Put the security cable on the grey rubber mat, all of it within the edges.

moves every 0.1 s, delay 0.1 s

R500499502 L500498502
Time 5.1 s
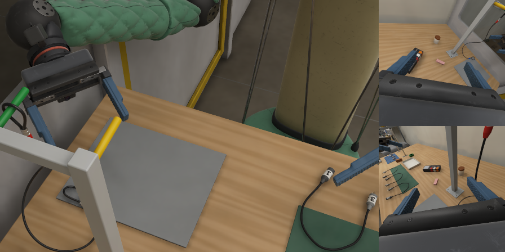C551 R464636358550530419416496447110e507672493 L558630317415539464456484588110e727598364

B496504500
B487513500
B476524500
L505497503 B468532500
B464536500
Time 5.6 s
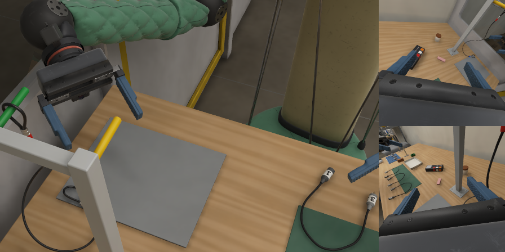C551 R472636360550530419416496446110e514672495 L565631320415539464456484588110e735598366

B465535500
B473528500
R493503498 B483517500
hold
hold
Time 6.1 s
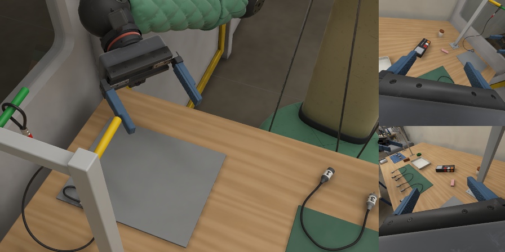C551 R493635365550530419416495447110e534672500 L586630325415538464456483588110e753599371

hold
hold
hold
hold
hold
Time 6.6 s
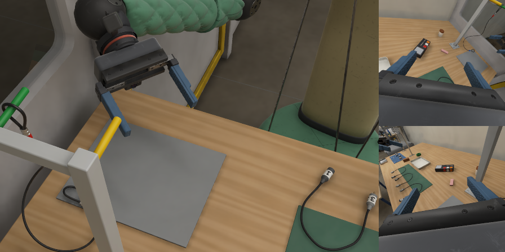C551 R492635365550530419416496447110e535672501 L585630325415538464456484588110e755598371

hold
hold
hold
R497495501501503500460
R495491501503507500460
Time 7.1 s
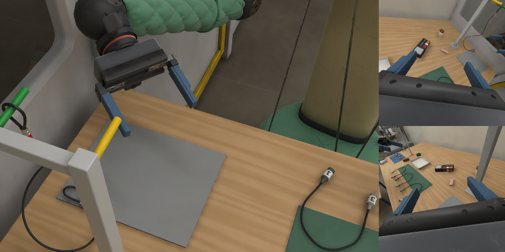C551 R491636365549531418415496448110e535672501 L584631325415539464456484588110e754598371

R491487500505512500460
R488486499506515500460
R484485497507517500460
R481485496507517500476
R479484496507518500500
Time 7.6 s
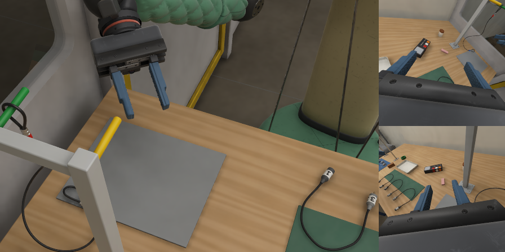C551 R485629363527540412404501471042e535672498 L585630325415539464456484588110e754598371

R478483497507518500500
R478483497508518500500
R477483496508518500500
R475483495507518500500
R474483494507518500500e505489462
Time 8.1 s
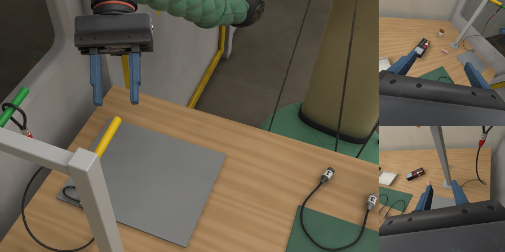C551 R474622361502551414400503499042e535670490 L585630325415539464456484588110e755598371

R472483494507518500500e518486447
R473483494507518500500e526482440
R474484494507517500500e524479443
R476485494507515500500e518478450
R481490496506512500500e508483466
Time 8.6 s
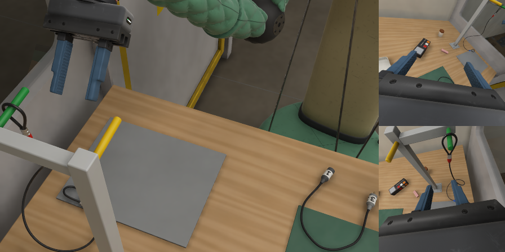C551 R461614357477561424405502530042e543663467 L585631324415539464456483588110e755598371

R487493499504508500500
R492496501
hold
hold
R500498501
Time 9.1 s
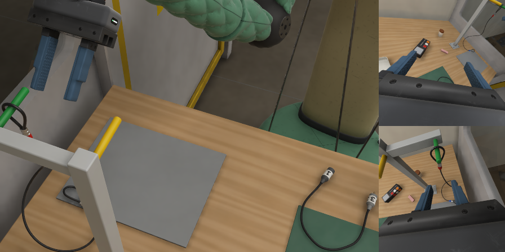C551 R456612356470564429408500539042e544658458 L585630325415539464456484588110e754598371

hold
hold
hold
R499498503
hold
hold
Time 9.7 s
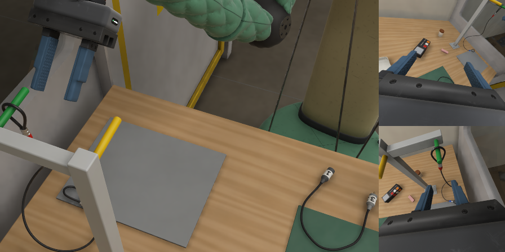C551 R456612356470564429408500539042e544658458 L585631325415539464456484588110e755598371

hold
R496502492
R491505482
R486507473499500500500
R484509470e489489487
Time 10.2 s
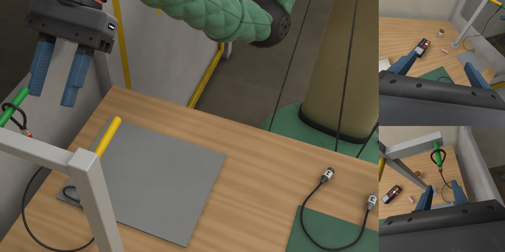C551 R454613352470564429408500539042e544657456 L585630325415539464456484588110e755598371

R487508474499500501500
R490504483499500501500
R495501492
hold
hold
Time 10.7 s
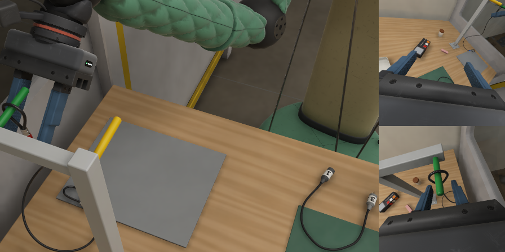C551 R449617340470563429408500538042e540653451 L585630325415539464456484588110e755598371

hold
R499499502500500500460
R499499502500500500460
R499499502500500500466
hold
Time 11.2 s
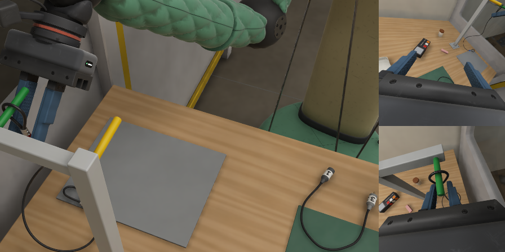C551 R449617340470563429408500538013e540653452 L585630325415539464456484588110e755598371

R500499502
R501495508499499500500
R503491515
R505490523
R509491529e503507510
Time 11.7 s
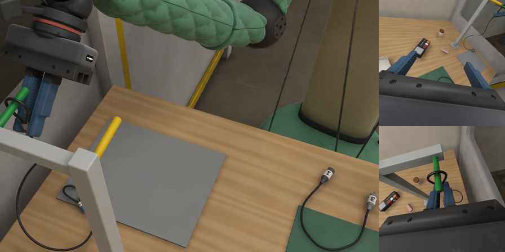C551 R449615343470563428407500538010e541654452 L585631325415539464456483588110e755598371

R515492532502500499500e504508511
R519490531505500499500e504506507
R523487525509501499500e508498494
R525485519512502499500e516489478 L500499501
R525484513512502499500e514486475
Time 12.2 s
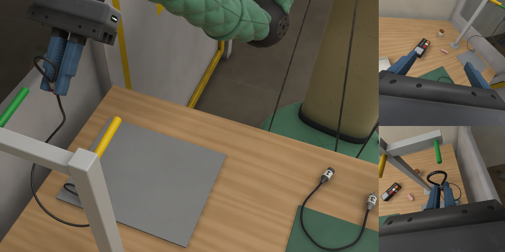C551 R457611357470567432408498538010e544657457 L585630325415539464456484588110e755598371

R521486510511501499500
R515489508509501499500
R509492507506501499500
R505495505
hold
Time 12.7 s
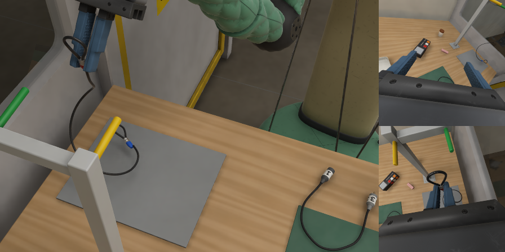C551 R467605362470578445409493540010e548653450 L585631325415539464456484588110e754598371

hold
hold
hold
hold
hold
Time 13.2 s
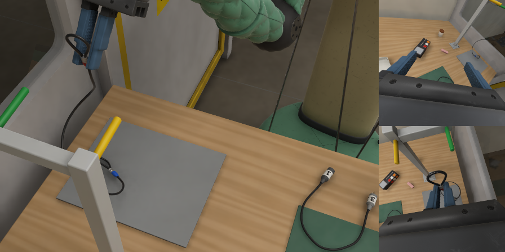C551 R467604362470578446409493540010e548653449 L585630325415539464456484588110e755598371

hold
hold
hold
hold
hold
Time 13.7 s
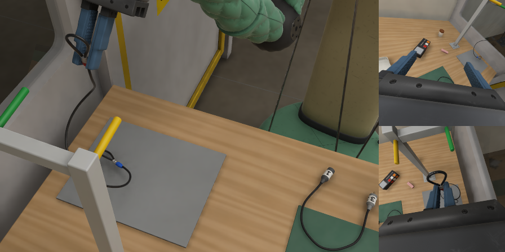C551 R467604362470578446409493540010e548653449 L585630325415539464456484588110e755598371

hold
hold
hold
hold
hold
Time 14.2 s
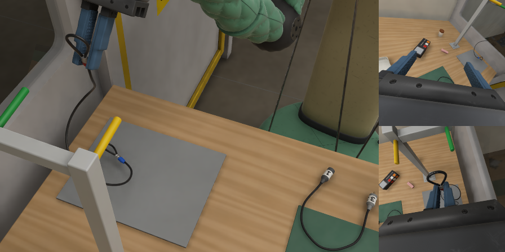C551 R467604362470578446409493540010e548653449 L585630325415539464456484588110e755598371

hold
hold
hold
hold
hold
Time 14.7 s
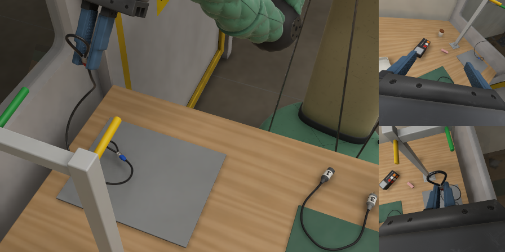C551 R467604362470578446409493540010e548653449 L585630325415539464456484588110e755598371

hold
hold
hold
R500506502502498501500
R500513503503495502500
R500521504504492504500
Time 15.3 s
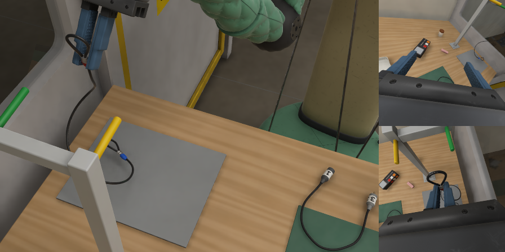C551 R467605362470579446408492539010e548653450 L585630325415539464456484588110e755598371

R501524505505491505500e493511520
R503527506506490506500e491513523
R505530507507488507500e492514526
R507533508508487507500e493514527
R508534509509486507500e492513529
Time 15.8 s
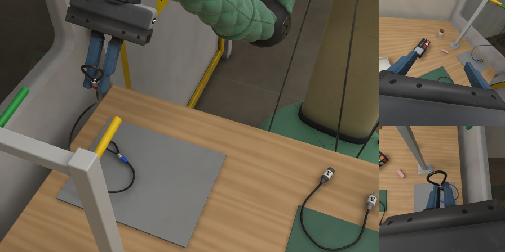C551 R469619364471581449405480522010e545660461 L585631325415539464456484588110e755598371

R509535510509486508500e492513530
R509534509508486508500e492511530
R509534509508485508500e491510530
R510533509509485508500e490509528
R512531510509486508500e490508527
